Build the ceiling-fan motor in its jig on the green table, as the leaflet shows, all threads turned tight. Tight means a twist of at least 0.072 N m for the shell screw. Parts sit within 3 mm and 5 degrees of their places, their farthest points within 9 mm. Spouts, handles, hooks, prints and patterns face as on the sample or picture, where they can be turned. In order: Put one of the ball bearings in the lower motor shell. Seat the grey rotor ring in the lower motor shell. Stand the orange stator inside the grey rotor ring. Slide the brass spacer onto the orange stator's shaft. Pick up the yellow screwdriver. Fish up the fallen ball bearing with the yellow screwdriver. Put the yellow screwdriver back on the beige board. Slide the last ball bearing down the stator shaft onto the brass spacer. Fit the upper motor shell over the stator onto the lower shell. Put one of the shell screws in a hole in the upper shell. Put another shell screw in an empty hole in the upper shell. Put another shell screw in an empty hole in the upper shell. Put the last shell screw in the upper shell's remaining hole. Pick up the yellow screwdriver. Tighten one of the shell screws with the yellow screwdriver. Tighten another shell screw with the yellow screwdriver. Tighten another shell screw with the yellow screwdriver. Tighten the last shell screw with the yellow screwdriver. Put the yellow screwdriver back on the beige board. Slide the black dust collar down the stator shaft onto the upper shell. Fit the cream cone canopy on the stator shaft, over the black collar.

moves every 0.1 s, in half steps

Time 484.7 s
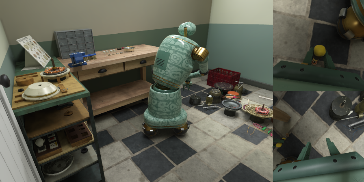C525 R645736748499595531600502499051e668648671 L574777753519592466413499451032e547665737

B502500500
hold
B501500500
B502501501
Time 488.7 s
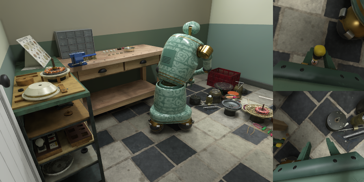C525 R660736770498595531600502502051e684648694 L589777772520592466415499448032e562665756

B504502501
B504502501
B504501500
B504501500
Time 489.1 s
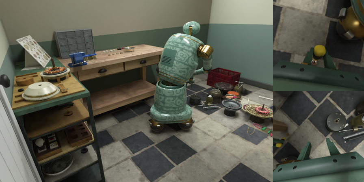C525 R661736772498595531600502502051e686648695 L590777774520592466415499448032e563665757

B504501501
hold
B501500500
hold
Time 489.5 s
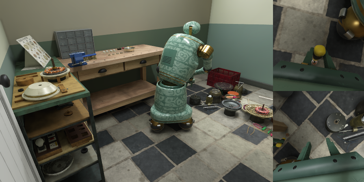C525 R661736773498595531600502502051e686648696 L590777774520592466415499448032e564665758

hold
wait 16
L502500499501500502500
L504502499504500502500
L509504498507500505500
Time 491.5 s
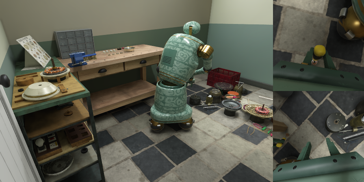C525 R661736773498595531600502502051e686648696 L591777774519592467415499448032e564665758

L511508498508500506500
L514510495511498506500
L517512495512498508500
L516512497512498508500
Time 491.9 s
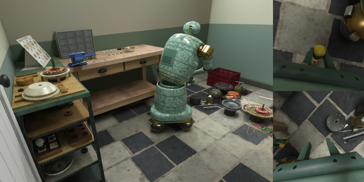C525 R661736773498595531600502502051e686648696 L593779773515595474415499447032e566666755

L514512498514498507500
L513512497512500508500
L511510498511500506500
L510510499511500506500
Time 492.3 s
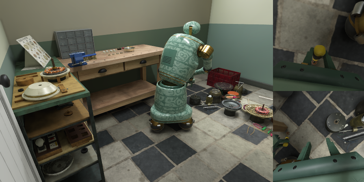C525 R661736772498595531600502502051e686648696 L596782773510598483415499447032e569667752

L507510499511500506500
L506510498508500506500
L505508496507500505500
L505508496507500505500
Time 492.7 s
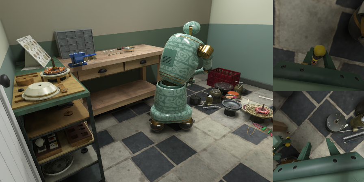C525 R661736773498595531600502502051e686648696 L598785773505599490416499446032e572668750

L505508496507500505500
L505506493507500505500
L505506493505500503500
L503506495505500503500
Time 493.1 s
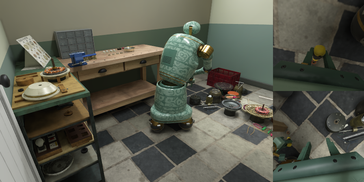C525 R661736773498595531600502502051e686648696 L599787772501600495416499446032e575669749

L503506495504500502500
L502504496504500502500
hold
L500500500
